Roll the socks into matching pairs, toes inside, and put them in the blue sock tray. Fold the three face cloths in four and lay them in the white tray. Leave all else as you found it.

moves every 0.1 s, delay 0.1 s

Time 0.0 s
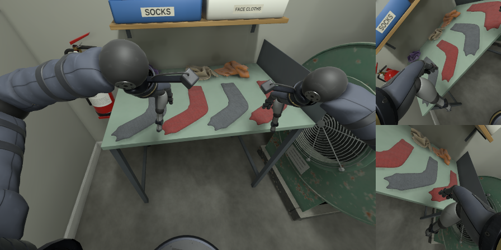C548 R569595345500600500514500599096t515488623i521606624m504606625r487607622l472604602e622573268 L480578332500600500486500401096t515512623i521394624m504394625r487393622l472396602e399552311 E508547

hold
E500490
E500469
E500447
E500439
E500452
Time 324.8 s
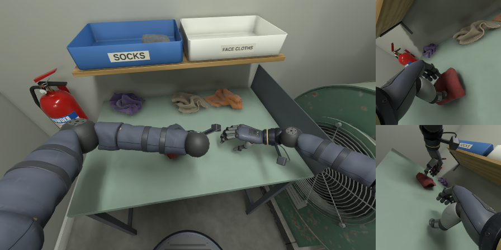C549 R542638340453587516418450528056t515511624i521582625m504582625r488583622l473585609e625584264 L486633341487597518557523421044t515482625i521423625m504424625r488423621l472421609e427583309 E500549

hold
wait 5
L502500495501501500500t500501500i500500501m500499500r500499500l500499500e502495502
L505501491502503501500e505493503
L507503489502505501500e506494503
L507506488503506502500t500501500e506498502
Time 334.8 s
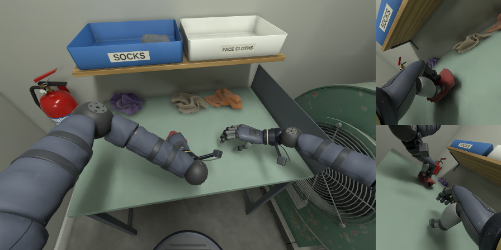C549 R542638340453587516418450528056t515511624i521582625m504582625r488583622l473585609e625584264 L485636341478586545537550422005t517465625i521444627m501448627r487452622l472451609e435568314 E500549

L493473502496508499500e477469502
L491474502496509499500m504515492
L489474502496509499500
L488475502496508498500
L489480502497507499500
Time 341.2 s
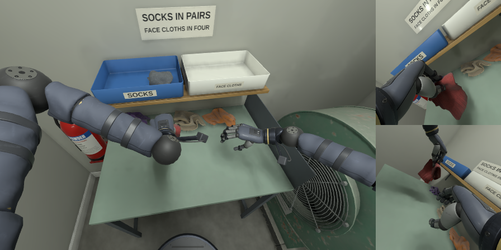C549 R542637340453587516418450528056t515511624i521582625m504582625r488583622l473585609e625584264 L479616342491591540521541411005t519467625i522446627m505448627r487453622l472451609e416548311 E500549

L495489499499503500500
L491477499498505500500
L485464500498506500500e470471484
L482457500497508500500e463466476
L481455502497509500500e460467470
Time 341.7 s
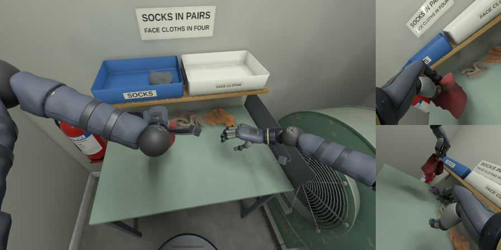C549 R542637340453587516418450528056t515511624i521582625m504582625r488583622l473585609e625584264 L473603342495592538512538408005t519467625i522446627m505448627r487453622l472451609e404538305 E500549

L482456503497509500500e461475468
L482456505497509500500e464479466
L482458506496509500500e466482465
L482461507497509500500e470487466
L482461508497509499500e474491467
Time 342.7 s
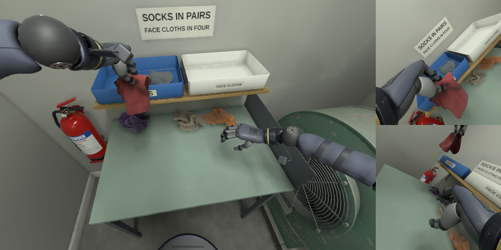C549 R542637340453587516418450528056t515511624i521582625m504582625r488583622l473585609e625584264 L454559353508595531478532408004t520467625i522446627m505449627r487453622l472451609e375526273 E500549

L480471532502514500500t501457478e497500495
L484482535503512499500
L488492537503511499500
L490499541503510499500
L490501545504509498500
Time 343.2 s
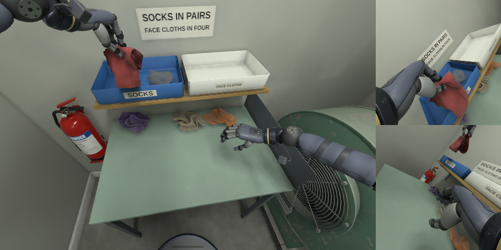C549 R542637340453587516418450528056t515511624i521582625m504582625r488583622l473585609e625584264 L446551372516593532459536416004t521466625i522446627m505449627r487453622l472451609e376528276 E500549

L490502548504508498500
L490503549505508498500e518512528
L491503547505508498500e520514528
L492504543505508498500
L493509538505507498500
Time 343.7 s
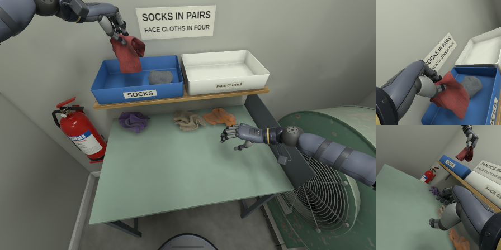C549 R542637340453587516418450528056t515511624i521582625m504582625r488583622l473585609e625583264 L441552399527590536448545427004t521466625i522446627m505449627r487453622l472451609e386536291 E500549

L493516534505505497500
L494528530505503497500
L495537526504503497500
L496535520504502498500
L497525513503501499500
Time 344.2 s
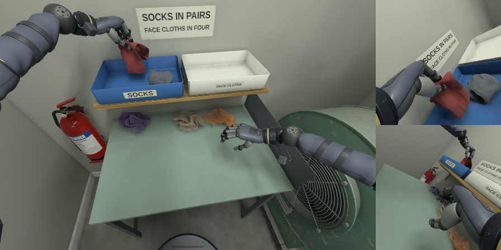C549 R542637340453587516418450528056t515511624i521582625m504582625r488583622l473585609e625583264 L439568413533585540446552434004t521466625i522446627m505449627r487453622l472451609e396550301 E500549

L498513505
L500503500
hold
hold
hold
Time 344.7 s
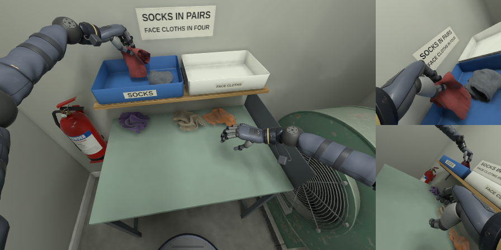C549 R542637340453587516418450528056t515511624i521582625m504582625r488583622l473585609e625583264 L438570414533585541446553434004t521466625i522446627m505449627r487453622l472451609e397553303 E500549

hold
hold
hold
hold
hold
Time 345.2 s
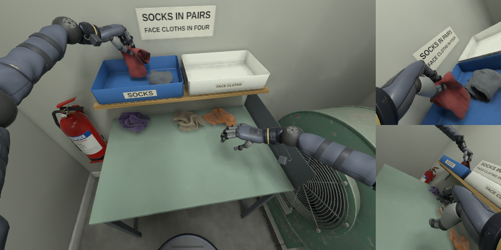C549 R542637340453587516418450528056t515511624i521582625m504582625r488583622l473585609e625583264 L438570414533585541446552434004t521466625i522446627m505449627r487453622l472451609e397553302 E500549

hold
hold
hold
hold
hold
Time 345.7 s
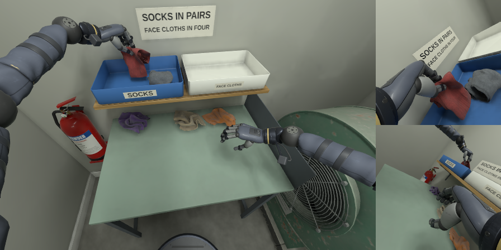C549 R542637340453587516418450528056t515511624i521582625m504582625r488583622l473585609e625583264 L438570414533585541446552434004t521466625i522446627m505449627r487453622l472451609e397553302 E500549

hold
L500500500
hold
hold
hold
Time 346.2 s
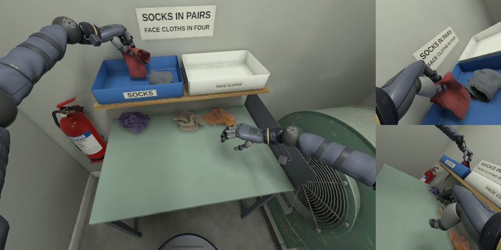C549 R542637340453587516418450528056t515511624i521582625m504582625r488583622l473585609e625583264 L438570414533585541446552434004t521466625i522446627m505449627r487453622l472451609e397553302 E500549

hold
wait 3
L499504503501503500500
L498509505501506499500
L497516505500508499500
L496519503501509499500
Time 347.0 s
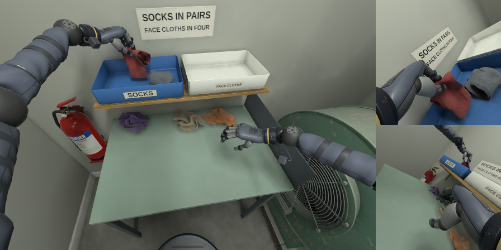C549 R542637340453587516418450528056t515511624i521582625m504582625r488583622l473585609e625583264 L438573415537585539442553438004t521466625i522446627m505449627r487453622l472451609e403555306 E500549

L496519498501508500500
L494516492499505501500
L492510486498502502500e483501493
L489505482497500504500
L488503480496499505500
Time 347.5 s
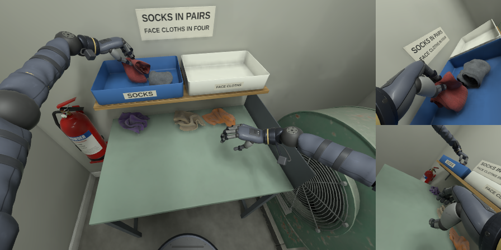C549 R542639340453587516418450528056t515511624i521582625m504582625r488583622l473585609e625584264 L434582409536587534436549442004t521466625i522446627m505449627r487453622l472451609e400559304 E500549

L488504481495498505500
L489503482495497505500
L491504483494497505500
L493504486495497504500
L495503491497498503500
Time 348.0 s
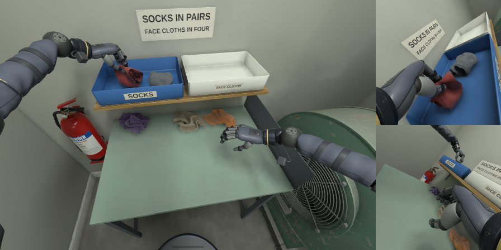C549 R542638340453587516418450528056t515511624i521582625m504582625r488583622l473585609e625584264 L428584401528592528435539435004t521466625i522446627m505449627r487453622l472451609e389557296 E500549

L497502495
hold
hold
R500500500
L500499500
hold
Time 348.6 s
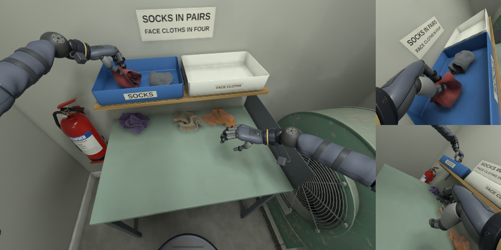C549 R542638340453587516418450528056t515511624i521582625m504582625r488583622l473585609e625584264 L428585400526593527435538434004t521466625i522446627m505449627r487453622l472451609e387556295 E500549

hold
L499501498499499501500
L498504497498498502500
L496506495498497502500
L494509493497495502500
L494511493497494503500
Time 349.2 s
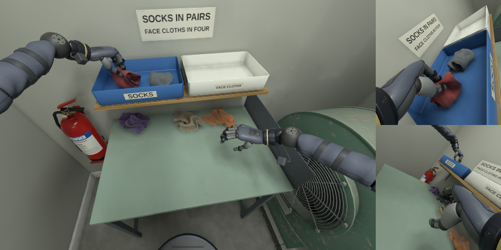C549 R542638340453587516418450528056t515511624i521582625m504582625r488583622l473585609e624584264 L426587398523594525437535431004t521466625i522446627m505449627r487453622l472451609e385556293 E500549

L494512494496494504500
L495512495495495504500
L495513496495495504500
L497514497495495504500
L498514499495495504500
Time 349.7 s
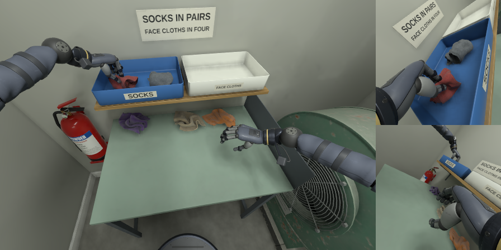C549 R542638340453587516418450528056t515511624i521582625m504582625r488583622l473585609e624584264 L423595395514597519443523421004t521466625i522446627m505449627r487453622l472451609e383555291 E500549

L500512501495496503500
L501509501497497503500
L501506501498499502500
hold
hold
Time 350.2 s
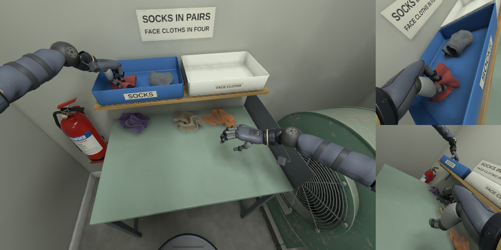C549 R542638340453587516418450528056t515511624i521582625m504582625r488583622l473585609e624584265 L423599396509599514445517418004t521466625i522447627m505449627r487453622l472451609e385554293 E500549

L499501500
hold
hold
hold
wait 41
L500501500498499501500t499459479i496525488
